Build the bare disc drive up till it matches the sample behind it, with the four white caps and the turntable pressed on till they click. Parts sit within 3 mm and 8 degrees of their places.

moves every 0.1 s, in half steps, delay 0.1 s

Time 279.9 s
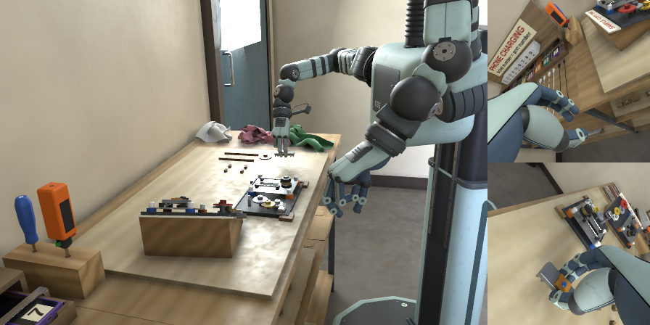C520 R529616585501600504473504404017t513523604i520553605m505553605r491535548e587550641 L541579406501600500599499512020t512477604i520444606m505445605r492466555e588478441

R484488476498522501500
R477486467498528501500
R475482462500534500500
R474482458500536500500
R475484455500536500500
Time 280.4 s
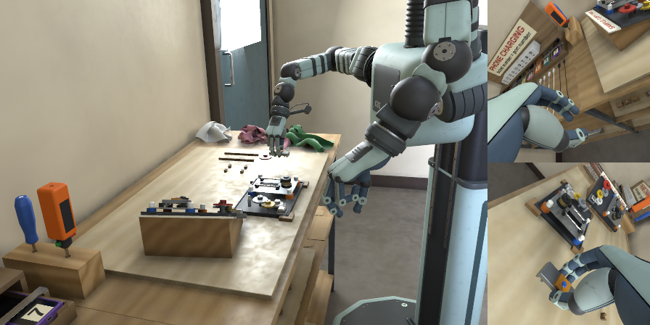C520 R522613576502600503448504415017t513523604i520553605m505553605r491536547e581548640 L540579405501600500599499512020t512477604i520444606m505445605r492466555e588478441

R476486457500536500500
R478486457500536500500
R479488454500536500500
R483490453501536502500
R485492454500536500500
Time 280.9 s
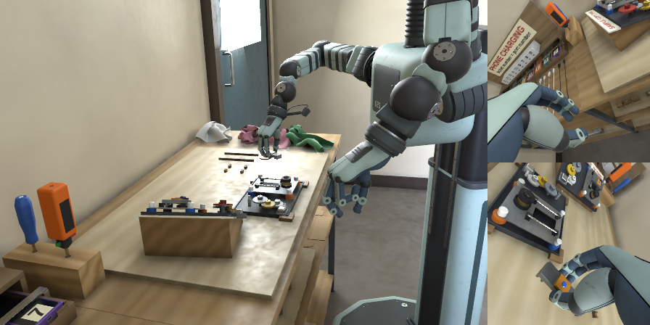C520 R516610564503600503423504437017t513523604i520553605m505553605r491536547e567541635 L540579405501600500599499512020t512477604i520444606m505445605r492466555e588478441

R488492456500536500500
R489494453498536501500
R492498454498536501500
R494500456500538500500
R497500457500538500500e418462408
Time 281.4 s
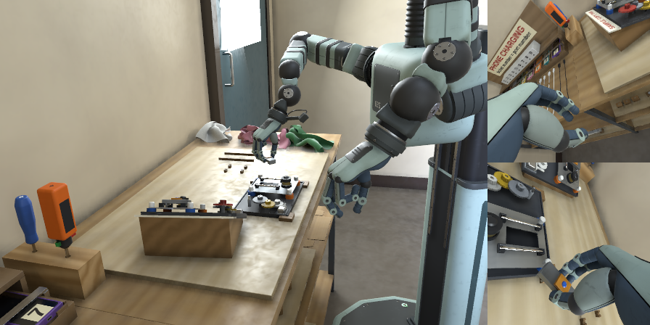C520 R513609552503600502406504466017t513523604i520553605m505553605r491536547e546531620 L540579405501600500599499512020t512477604i520444606m505445605r492466555e588478441

R499502456500536500500e424470400
R499504458500536500500e433468387
R501506458500538500500e443458373
R504506459500538500500e459456370
R504504461500538500500e475460374
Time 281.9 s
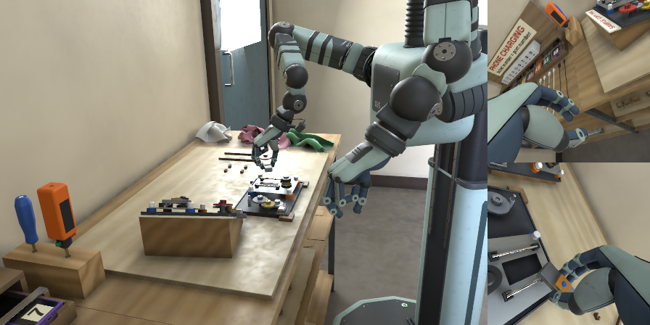C520 R512611541504600501400504499017t513523604i520553605m505553605r491536547e530521589 L540579405501600500599499512020t512477604i520444606m505445605r492466555e589478441

R506504465501538502500e487466378
R507504468501536502500e498472389
R506504473500530500500e508476412
R506504479500524500500e510480432
R504508486498516501500e508490451
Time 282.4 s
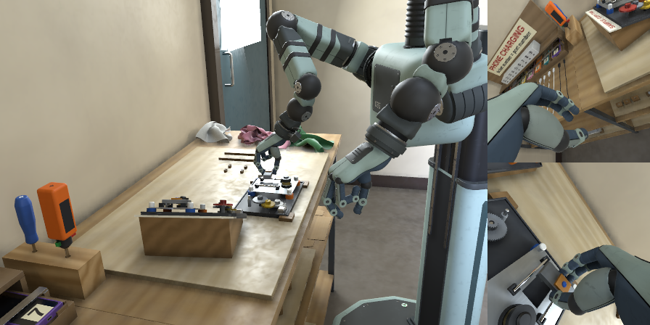C520 R513612532503600500404503528017t513523604i520553605m505553605r491536547e530514562 L541579405501600500599499512020t512477604i520444606m505445605r492466555e589478441

R501512491500510500500e504498465
R501508497e501502483
R503502501500502500500e501502496
R503500501
hold
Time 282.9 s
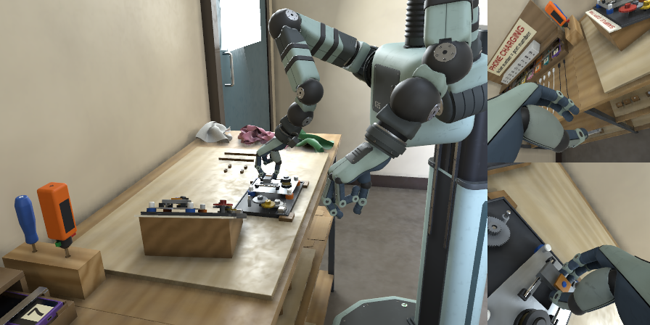C520 R513614531503600500406503533017t513523604i520553605m505553605r491536547e530513557 L541579405501600500599499512020t512477604i520444606m505445605r492466555e589478441

hold
R501502504
R500506506e501496497
R500508506e503494491
R501508504e505494488
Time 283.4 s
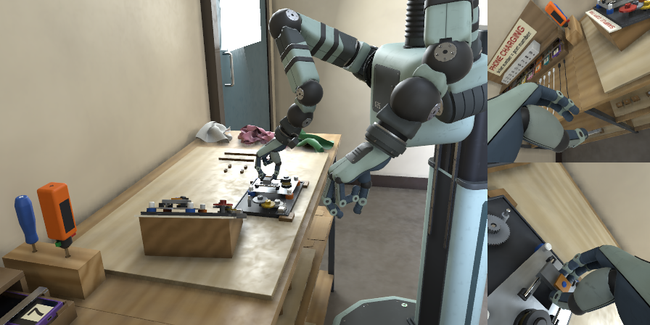C520 R513615531503600500406503533017t513523604i520553605m505553605r491536547e531513556 L540579405501600500599499512020t512477604i520444606m505445605r492466555e589478441

R503506501e502498493
R501504502e499502498
R501504502t503516495r500501500
R503504503
R503502503
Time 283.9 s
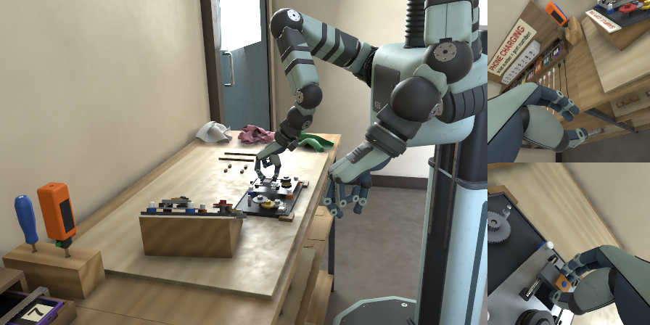C520 R513616531503600500406503533017t514523604i520553606m505553605r491536547e531513555 L541579405501600500599499512020t512477604i520444606m505445605r492466555e589478441

hold
hold
hold
hold
Rt501515495i498491497
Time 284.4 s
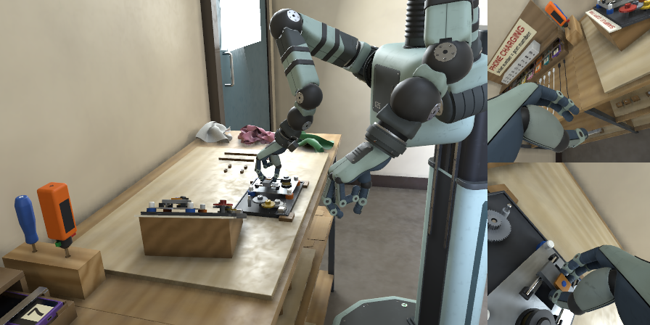C520 R513617531503600500406503533017t514523604i520553606m505553605r491537547e531513555 L541579405501600500599499512020t512477604i520444606m505445605r492466555e589478441

R501500504
hold
hold
hold
Rt500508498i499496499m500497499
Rt500500501i500499500m500499500
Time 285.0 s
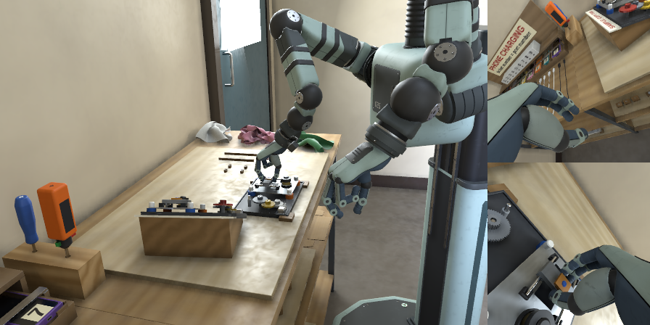C520 R513617532503600500406503533017t514523604i520553606m505553605r491537547e531513555 L541579405501600500599499512020t512477604i520444606m505445605r492466555e589478441

Rt500499500i500501500m500501500
hold
Rt500500499i500501500m500501500
Rt500499500i500501500m500502500
Rt500495500i500505500m500506500
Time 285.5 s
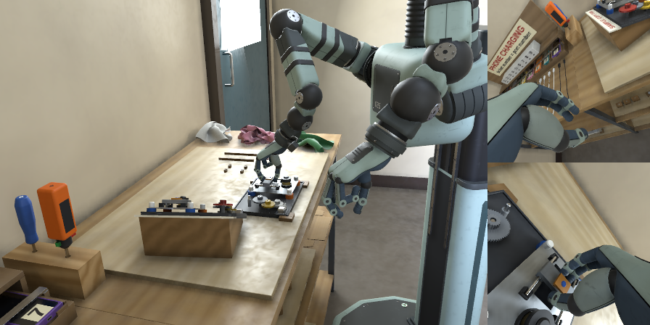C520 R513617532503600500406503533021t514521604i520555606m505555606r491537547e531513555 L541579405501600500599499512020t512477604i520444606m505445605r492466555e589478441

Ri500506500r500499504
Rt499497500
Rt499500500r500499504
R503490501r500499504
R503472501r500499504
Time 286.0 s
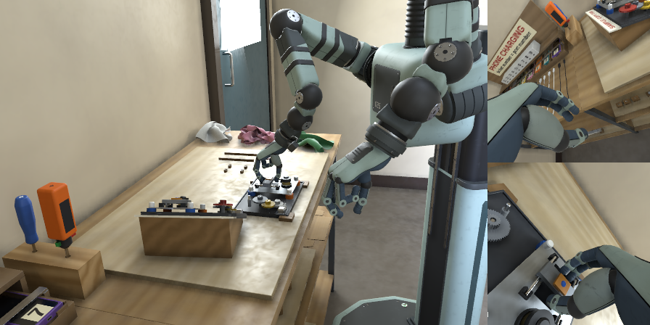C520 R513616532503600500406503533030t513517604i520561606m505560606r491535552e531513555 L540579405501600500599499512020t512477604i520444606m505445605r492466555e589478441

R497462518498498501500
R488464548500494500500r500499502
R478478576500494500500
R473494595498492501500
R478504602498492501500
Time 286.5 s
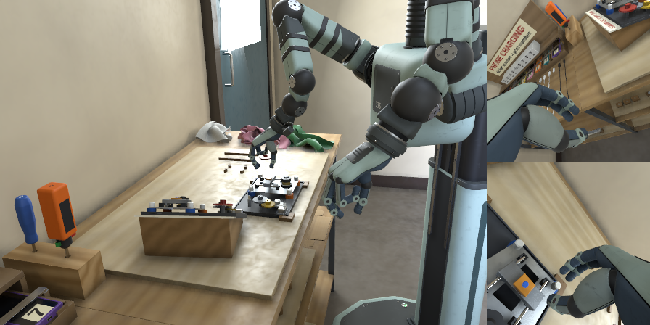C520 R509609546503600499404503528030t513518604i520561606m505560606r492534555e534507575 L541579405501600500599499512020t512477604i520444606m505445605r492466555e589478441

R481506607500492500500e523520638
R490506606500492500500e539528643
R495508609501492502500e559534645
R503508608501492502500e579542643
R509508608500492500500e601554638
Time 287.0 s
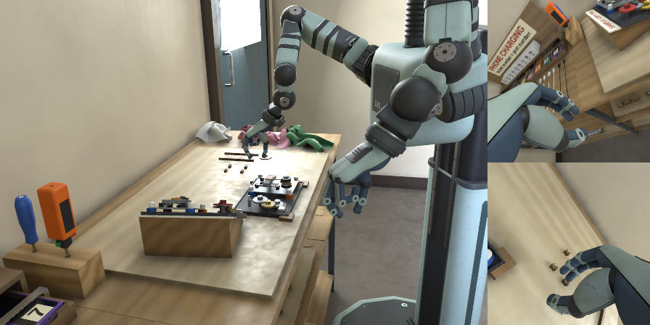C520 R506612575503600499402503522030t513518604i520561606m505560606r492534555e547514613 L541579405501600500599499512020t512477604i520444606m505445605r492466555e589478441

R515510600500492500500e610568620
R519512586501494502500e611580599
R520512577501494502500e614602581
R519512561e609642560
R514510538500496500500e580674527
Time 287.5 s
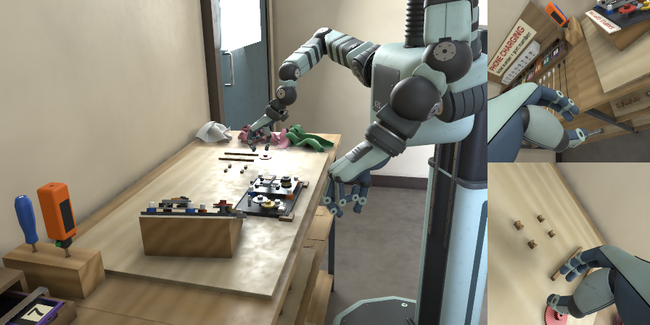C520 R510615597502600499401502516030t513518604i520561606m505560606r492534555e578541639 L541579406501600500599499512020t512477604i520444606m505445605r492466555e588478441

R510510526500496500500e556662499
R514510531502498499500e548604491
R516508531502498499500e540548494
R513506527e531518499
R507502515e515504500
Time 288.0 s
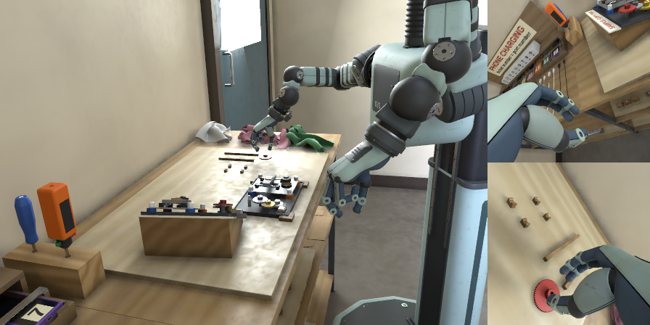C520 R513618604503600499401503514030t513518604i520561606m505560606r492534555e591567638 L541579405501600500599499512020t512477604i520444606m505445605r492466555e588478441

hold
hold
hold
hold
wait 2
R503498497
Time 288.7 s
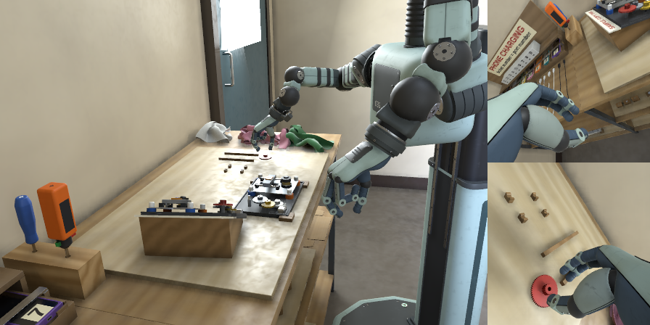C520 R513618605503600499401503514030t513518604i520561606m505560606r492534555e591567638 L541579406501600500599499512020t512477604i520444606m505445605r492466555e588478441

hold
hold
Ri500498500m500499500
R506506498t500504500i500496500m500497500
R508514498i500497499m500497499e509500501
R506522498t500501500m500498500e509496503
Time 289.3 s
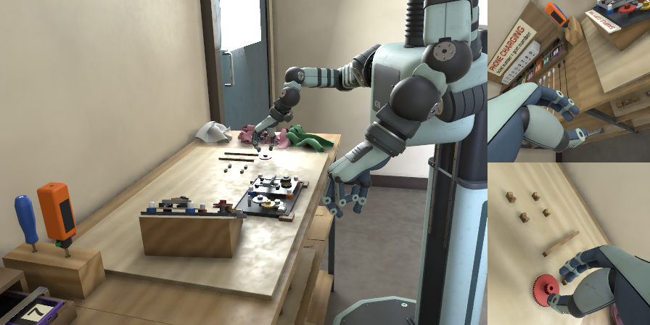C520 R514620604503600499401503514025t513520604i520558606m505558605r492534555e592567638 L540579405501600500599499512020t512477604i520444606m505445605r492466555e588478441

R504522499503500501500t499500500i500499500m500499500e508496504
R502518499t500505499i500497500m500497499
R502512499t500501500i500500501m500499500
R502506499
Ri500502500m500501500
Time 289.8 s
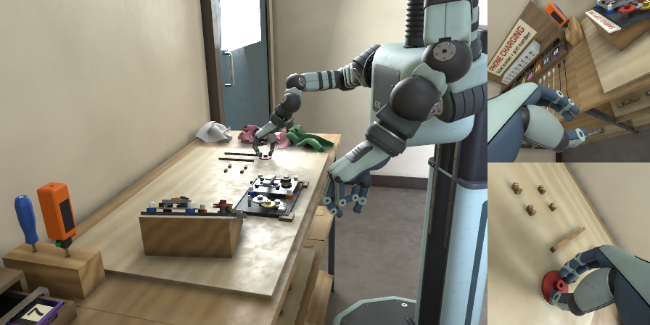C520 R514623604502600500401502514021t513522604i520556605m505556605r492534555e593567638 L541579405501600500599499512020t512477604i520444606m505445605r492466555e588478441

R503504501m500501500
R503504501
Rt500502500i500500501m500499500
R503500501t500505500i500497500m500496500
R503498501
Rt500505500i500495500m500496500
Rt500504500i500496500m500496500
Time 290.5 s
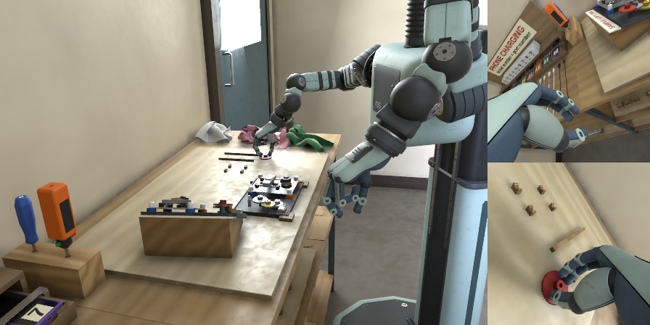C520 R514623605502600500401502514015t513526604i520553605m505553605r492534555e593567638 L540579405501600500599499512020t512477604i520444606m505445605r492466555e588478441

Rt500504500i500496500m500496500
Rt500499500i501500500m500496500
Ri500501500m500496500
Rm500496500
Rm500495500
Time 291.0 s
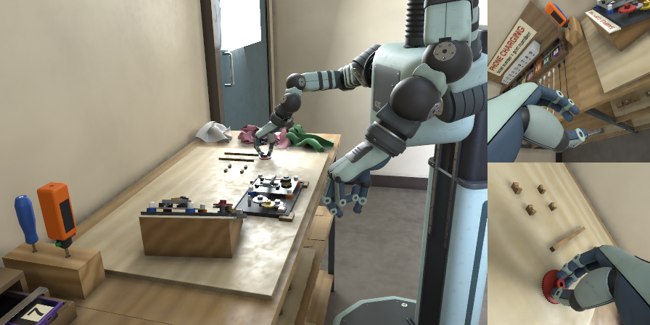C520 R514623605502600500401502514010t513526605i520551605m505548605r492534555e593567638 L541579405501600500599499512020t512477604i520444606m505445605r492466555e588478441

Rt500505499i500498500m500499499
Rt500509498i500496499m500499498r500500498
R504498499t500506499i500498500m500501499
R502492499t500505499m500499499r500500497
R502484499i499498499m500498499
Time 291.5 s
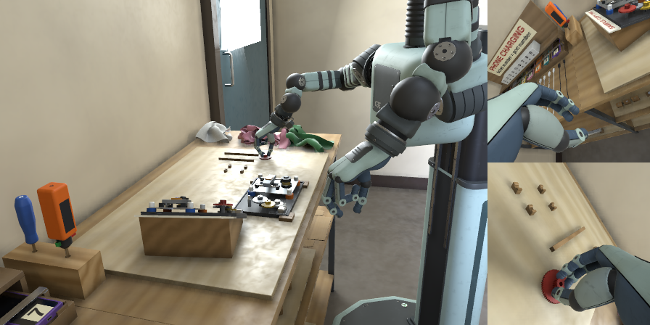C520 R514623605502600500401502514007t513529604i520550605m505547605r492534553e593566639 L541579405501600500599499512020t512477604i520444606m505445605r492466555e588478441

R502476499t501505499i499496499m500497499r500500498
R502472499r500500498
R502472499
R502476499
R502484499r500501499
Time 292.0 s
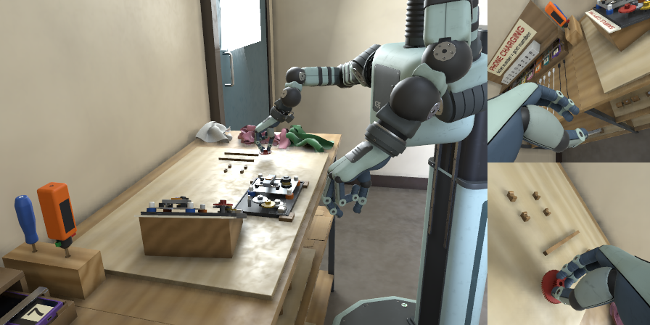C520 R514617605502600500401502514007t513529605i520550605m505546605r492534551e591563639 L541579405501600500599499512020t512477604i520444606m505445605r492466555e588478441

hold
hold
hold
R498494482500498500500
R496490459
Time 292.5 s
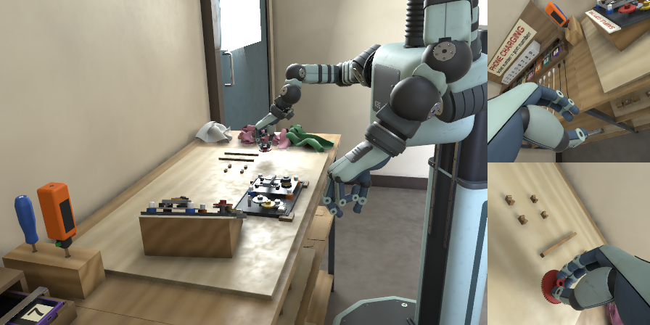C520 R514616603502600500401502513007t513529605i520550605m505546605r492535550e589561640 L541579406501600500599499512020t512477604i520444606m505445605r492466555e588478441

R492484435498496501500
R490478421498496501500r500501499e405358484
R490476409500496500500t500506498i499496498e380350454
R489480399498494501500t500507498m500497499e373372425
R488482395498494501500t500508497r500500498e379402404
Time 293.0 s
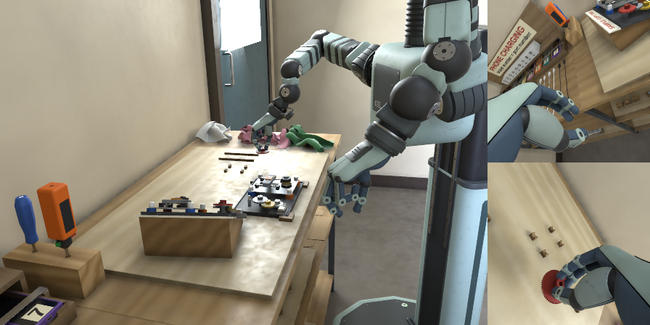C520 R510611582502600500400502510006t513529604i520549605m505546605r492536549e563528631 L540579405501600500599499512020t512477604i520444606m505445605r492466555e588478441

R488480397498494501500
R490484396498494501500r500501498
R488486397499496503500
R486492397499496503500
R488494395498494501500e448484389
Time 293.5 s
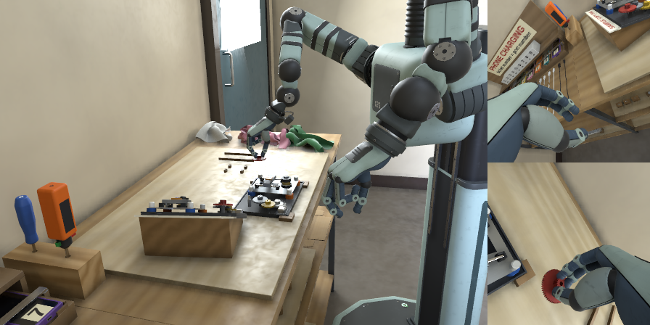C520 R506607554500600499400501505006t513529604i520550605m505546605r491537547e539512599 L541579405501600500599499512020t512477604i520444606m505445605r492466555e589478441

R488498397498494501500t501506499
R487500399498494501500t500505499r500499501
R487502399499494503500m500498499
R487502401499496503500i500497499
R487502401498496501500r500500501e486516416
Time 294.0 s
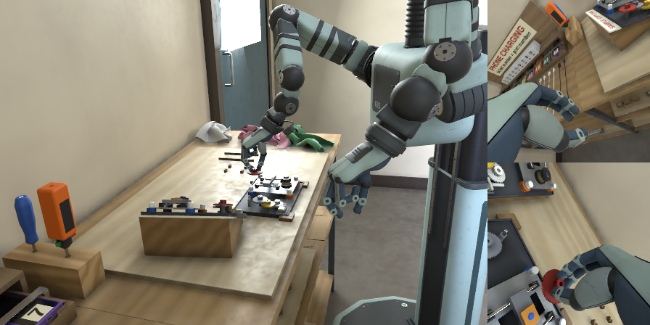C520 R502608526500600498400500500007t513529604i520550605m505546605r492536547e531511571 L541579405501600500599499512020t512477604i520444606m505445605r492466555e589478441

R486504404498494501500
R489504420
R493504439499496503500
R496508461
R500512479
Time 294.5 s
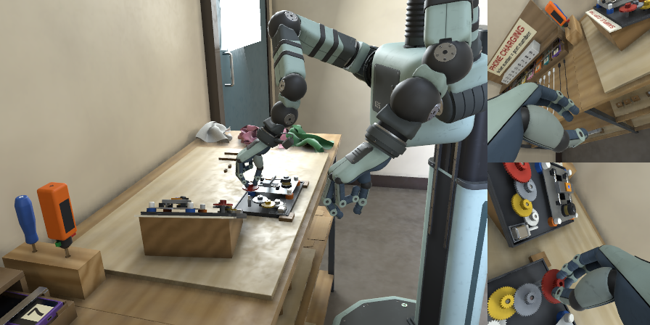C520 R499609506499600498400499496007t513529604i520549605m506546605r491536548e530515555 L541579405501600500599499512020t512477604i520444606m505445605r492466555e589478441

R499510492
hold
hold
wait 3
R501498504
R502498506
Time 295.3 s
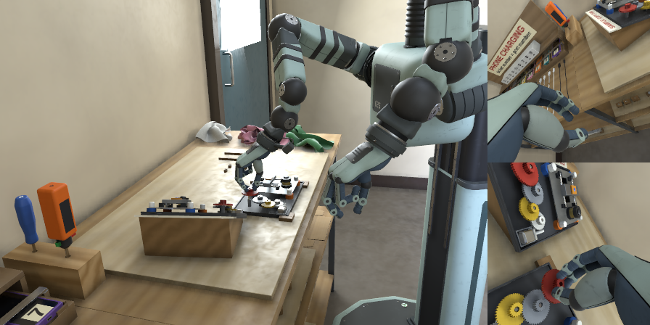C520 R499611505499600497400499496007t513529604i520549605m506546605r491536548e530516553 L541579405501600500599499512020t512477604i520444606m505445605r492466555e589478441

hold
Rt501505498r500499501
R501500502
hold
R501504502
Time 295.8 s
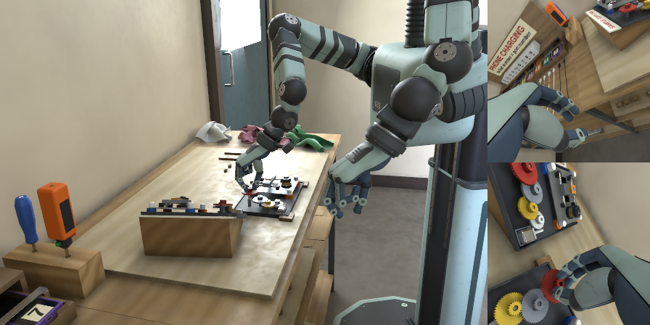C520 R499611505499600497400499496007t513529604i520549605m506546605r492535549e529516554 L541579405501600500599499512020t512477604i520444606m505445605r492466555e589478441

R499508503
R497510503
R497508503
R499506503
R503506501
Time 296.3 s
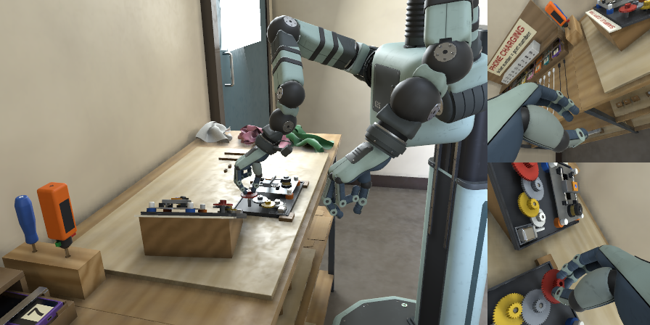C520 R498613505499600497400499496007t513529604i520549605m506546605r492535549e529518553 L541579405501600500599499512020t512477604i520444606m505445605r492466555e589478441

R503506503
R503506501t501506499
hold
R503500501
hold
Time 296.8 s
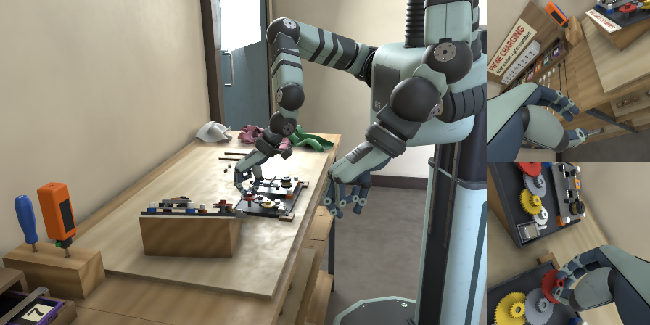C520 R498615505499600497400499496007t513529604i520549605m505546605r492535549e529519553 L540579405501600500599499512020t512477604i520444606m505445605r492466555e589478441

hold
R503502501
R503506501
R501506502
hold
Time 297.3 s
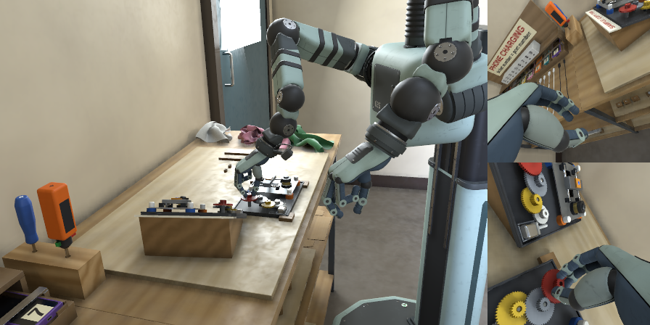C520 R498616505499600497400499496007t513529604i520550605m506546605r492535549e528520553 L541579405501600500599499512020t512477604i520444606m505445605r492466555e589478441

hold
R503498503
hold
Rt501504499m500499500
Rt500501500i500499500
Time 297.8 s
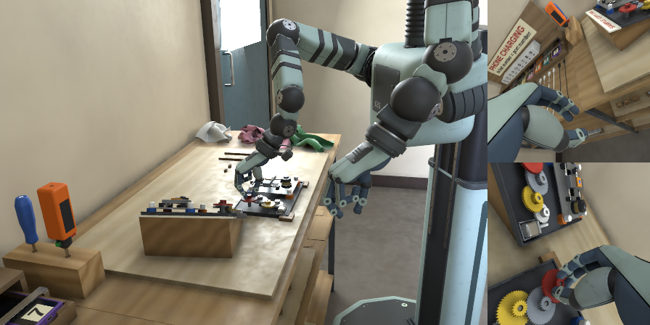C520 R498616505499600497400499496007t513529604i520550605m506546605r492535549e528520553 L541579405501600500599499512020t512477604i520444606m505445605r492466555e589478441

Rt500499500i500501500m500501500
hold
Rt500499500i500501500m500501500
Rt500499500i500501500m500501500
Rt500497500i500503500m500504500
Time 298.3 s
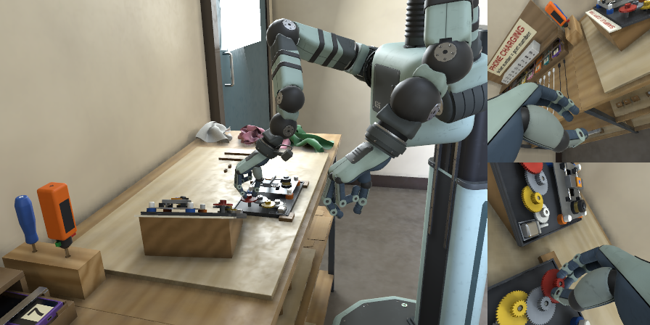C520 R498616505499600497400499496010t513527605i520551605m506548605r492535549e528520553 L541579405501600500599499512020t512477604i520444606m505445605r492466555e589478441

Rt500496500i500504500m500505500
Rm500505500r500500501
Rm500505500r500499503
Rr500499504
Rr500499504
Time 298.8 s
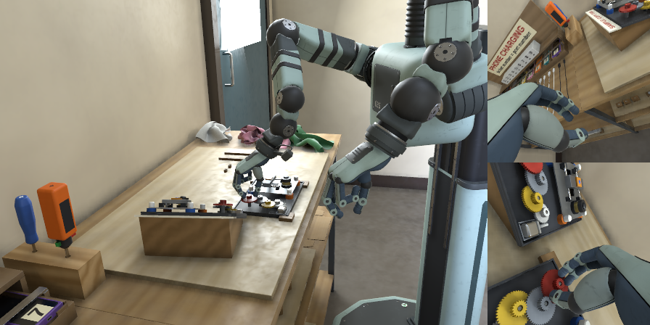C520 R498616505499600497400499496019t513523605i520555605m506554605r492534551e528520553 L541579405501600500599499512020t512477604i520444606m505445605r492466555e589478441

R501496502t499500500r500500503
R501484502r500500502
R501470502
R503458501r500500501
R503450501502500499500
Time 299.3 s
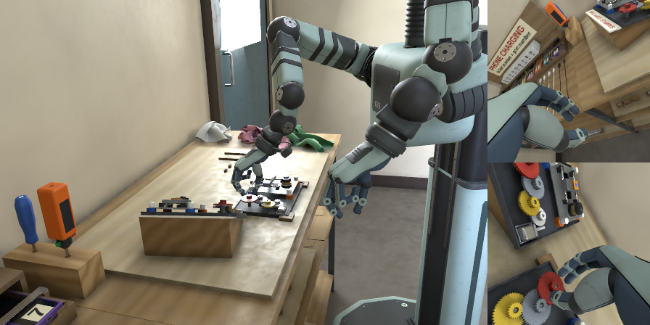C520 R498612505499600497400499496019t512523605i520555605m506555605r492534555e530516554 L540579405501600500599499512020t512477604i520444606m505445605r492466555e589478441

R503450501504500499500e510474512
R501458502503500497500
R501468502
R501476502502500499500
R501486502
